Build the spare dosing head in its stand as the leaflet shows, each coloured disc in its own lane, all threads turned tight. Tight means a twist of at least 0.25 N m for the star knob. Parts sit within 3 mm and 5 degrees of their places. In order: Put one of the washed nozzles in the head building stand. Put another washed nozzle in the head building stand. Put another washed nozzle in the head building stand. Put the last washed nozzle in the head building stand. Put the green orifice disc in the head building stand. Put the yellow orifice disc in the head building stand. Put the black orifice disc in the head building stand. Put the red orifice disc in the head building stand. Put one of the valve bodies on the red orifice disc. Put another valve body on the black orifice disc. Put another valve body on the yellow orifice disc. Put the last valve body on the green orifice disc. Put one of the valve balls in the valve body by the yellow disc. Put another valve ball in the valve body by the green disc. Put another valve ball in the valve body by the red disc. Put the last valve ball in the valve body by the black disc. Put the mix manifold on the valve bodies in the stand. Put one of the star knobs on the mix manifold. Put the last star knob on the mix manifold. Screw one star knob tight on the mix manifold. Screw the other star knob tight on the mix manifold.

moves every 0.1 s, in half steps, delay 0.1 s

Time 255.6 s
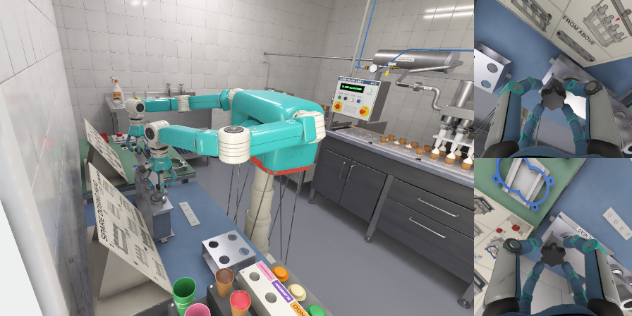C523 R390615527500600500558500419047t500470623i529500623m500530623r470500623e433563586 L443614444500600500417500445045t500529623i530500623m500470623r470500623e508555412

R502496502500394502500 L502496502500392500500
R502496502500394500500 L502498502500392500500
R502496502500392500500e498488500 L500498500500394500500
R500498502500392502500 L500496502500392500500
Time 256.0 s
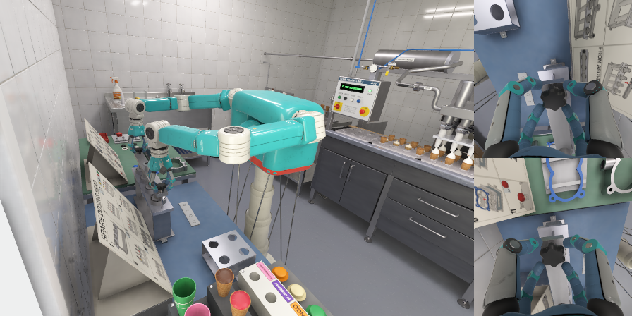C523 R391614527500600500599500486047t500470623i529500623m500530623r470500623e433562586 L443614444500600500482500402045t500529623i530500623m500470623r470500623e508556412

R500498500500394502500 L502496502500392500500e502510500
R502496500500392502500 L502498502498392500500
R502496500500400500500 L502498500498400500500
R502498502500438500500 L502496500500438500500
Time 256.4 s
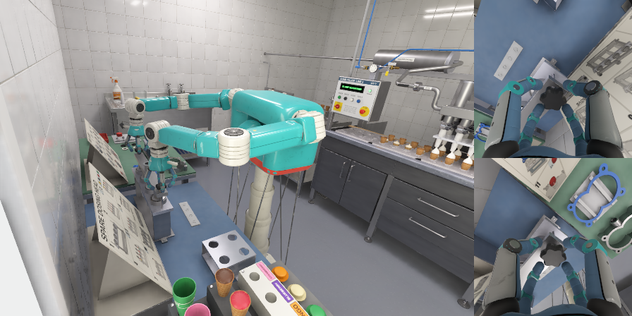C523 R390614527500600500580500560047t500470623i529500623m500530623r470500623e433560586 L443614444500600500557500418045t500529623i530500623m500470623r470500623e508557412

R502498502500476500500 L502496502500478500500
hold
hold
hold
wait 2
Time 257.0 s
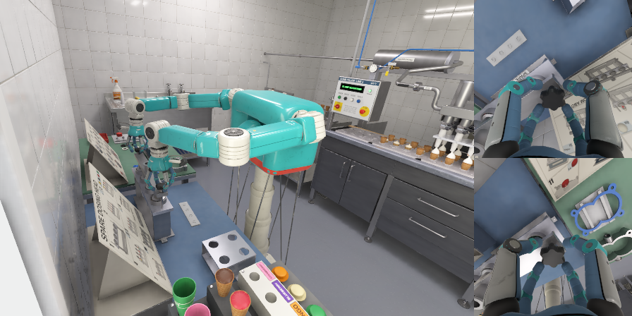C523 R390615527500600500574500568047t500470623i529500623m500530623r470500623e433560586 L443613444500600500565500424045t500529623i530500623m500470623r470500623e508557412

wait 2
R502496502500502500500t500505500i496500500m500495500r505500500 Lt500496500i495500500m500505500r505500500
R502496502500504500500 L502496502500502500500
Rt500505500i496500500r505500500 L502496502500504500500t500496500m500505500
R502498500500504500500t500505500i496500500m500495500r505500500 L500496502500504502500t500496500i495500500m500505500r505500500
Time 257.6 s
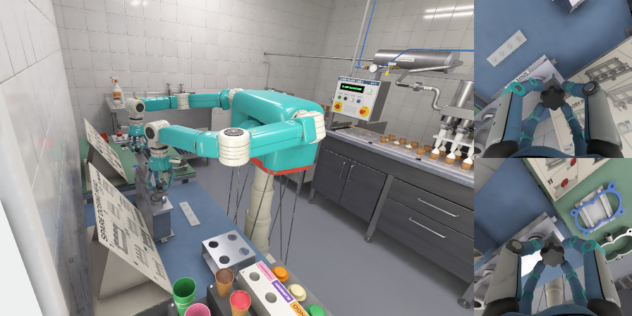C523 R390614528500600500575500566038t500474623i526500623m500526623r474500623e433560586 L443613445500600500564500423038t500526623i526500623m500474623r474500623e508557412

R502498500500508500500t500505500i496500500m500495500r505500500 L500498502500508502500t500496500i495500500m500505500r505500500
R502496502500520500500t500505500i496500500m500498500r505500500 L502498502500520500500t500496500i495500500m500505500r499500500
R502498502500554500500t500500499i496500500m500501500r506500500 L502498502500554500500t500501500i500500499m500505500r499500500
R502498502500588500500i495500500r501500499 L502498502500588500500t500498499i496500498m500504498r505500498
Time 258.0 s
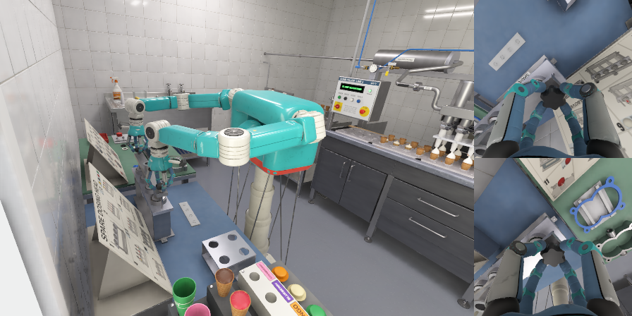C523 R390614527500600500587500549035t500476624i523500623m500525624r477500624e433561586 L442613445500600500546500411032t500523623i523500624m500478624r474500624e508557412

R502498502500604500500t500505498i496500499m500494498r505500498e500502500 L502498500500604500500t500492497i488500495m500510495r515500495
R502498502500608500500t500512496i489500495m500485494r513500494 L502498500500608500500t500488495i484500493m500514493r519500492
R502496502500610500500t500517494i482500491m500479491r520500491 L502496500500608500500i484500494r518500493
R502496502500610500500t500513495i486500493m500484493r517500492 L502496500500608500500
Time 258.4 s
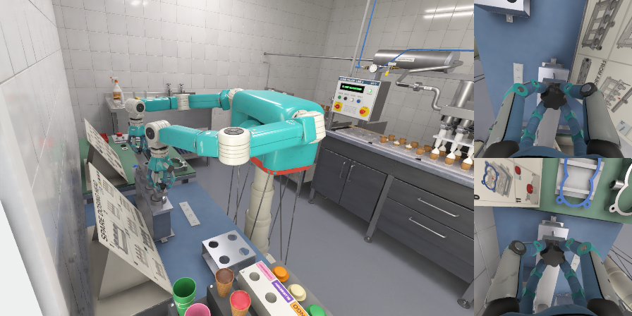C523 R390615527500600500599500483033t500477623i521500623m500524623r478500623e433561586 L443614445500600500479500402029t500523623i523500623m500480622r476500623e508556412

R502496502500608498500r516500493 L500496500500610500500m500512495
R502496502500608498500 L500496500500608500500t500488495i483501493m500513494r517501493
R502496502500608500500t500513495i485500493m500483493r517500492 L500496500500608500500t500487495i481501492m500515493r519501492
R502496502500608500500t500515494i483500492m500481492r519500491e500502500 L500496500500608502500t500486493i479501490m500517491r521501490
